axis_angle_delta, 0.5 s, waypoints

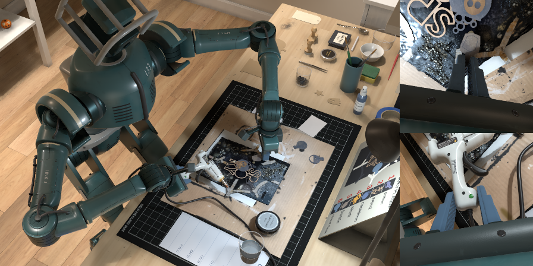R 347 -42 93, -9 69 -72, 87 -30 -39, 32. L 471 218 44, 0 2 -100, -72 69 1, 6. Base. Camera 999 -739 1345, -43 51 -74, 77 64 0

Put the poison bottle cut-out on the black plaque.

right position: 0.0 0.0 0.1; rotation: 0.91 -0.39 0.12 0.2; gripper: 0.0
left position: 0.0 0.0 -0.6; rotation: 0.84 -0.45 0.30 2.3; gripper: 0.0
base: 0.0 0.0 0.0
